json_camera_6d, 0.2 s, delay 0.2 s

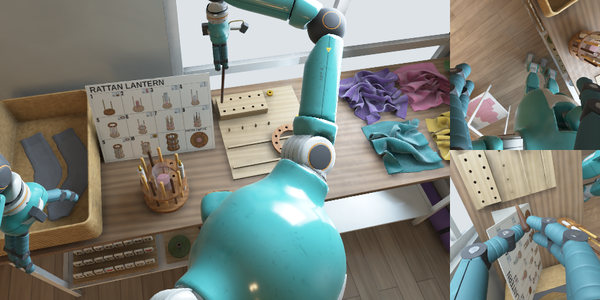R -10 -267 1060, 7 62 78, 1 78 -62, 6, tips 0 -9 145, 12 10 148, -12 17 147. L -340 153 673, -3 52 86, 39 -78 49, 126, tips 0 75 145, 12 -74 147, -12 -74 147. Base. Camera 1162, 4 -52 -85
{"right": {"position": [-0.010, -0.267, 1.060], "rotation": [0.998, -0.050, -0.048, 0.009, 0.782, -0.623], "gripper": 0.006, "thumb": [0.000, -0.009, 0.145], "index": [0.012, 0.010, 0.148], "middle": [-0.012, 0.017, 0.147]}, "left": {"position": [-0.340, 0.153, 0.673], "rotation": [-0.919, -0.351, 0.177, 0.392, -0.781, 0.486], "gripper": 0.126, "thumb": [0.000, 0.075, 0.145], "index": [0.012, -0.074, 0.147], "middle": [-0.012, -0.074, 0.147]}, "base": [0.000, 0.000, 0.000]}

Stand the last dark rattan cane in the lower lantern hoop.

{"right": {"position": [-0.072, -0.214, 1.009], "rotation": [0.998, -0.029, -0.054, -0.012, 0.777, -0.629], "gripper": 0.000, "thumb": [0.000, -0.003, 0.143], "index": [0.012, 0.003, 0.145], "middle": [-0.012, 0.017, 0.147]}, "left": {"position": [-0.340, 0.154, 0.672], "rotation": [-0.919, -0.352, 0.177, 0.392, -0.781, 0.485], "gripper": 0.126, "thumb": [0.000, 0.075, 0.145], "index": [0.012, -0.074, 0.147], "middle": [-0.012, -0.074, 0.147]}, "base": [0.000, 0.000, 0.000]}
